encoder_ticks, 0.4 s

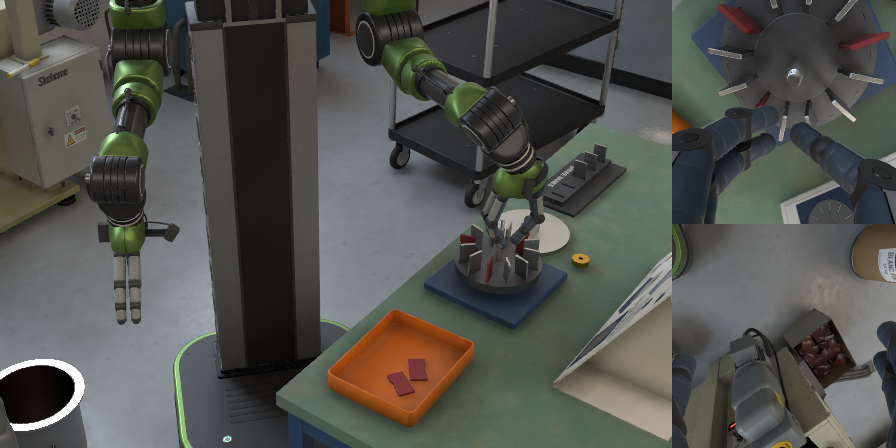R joints 10 -7 92 -3 -109 -5, 397 -283 73, 27 -5 -96, 96 -9 27, 126, tips 0 -75 146, 12 74 147, -12 74 147. L joints 13 -2 96 -34 -85 -104, 444 358 136, 0 -8 -100, 2 100 -8, 9, tips 0 13 145, 12 -12 146, -12 -13 147. Torso joints 810. Base. Camera 1739 -213 1084, -82 17 -55, 21 98 0
2162,1968,3095,2012,807,1996,126,0,-75,146,12,74,147,-12,74,147,2197,2028,3141,1657,1078,864,9,0,13,145,12,-12,146,-12,-13,147,810,0,0,2048

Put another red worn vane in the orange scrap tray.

2162,1968,3094,2012,807,1996,126,0,-75,146,12,74,147,-12,74,147,2176,1984,3176,1760,1261,554,8,0,12,145,12,-12,146,-12,-13,147,810,0,0,2048
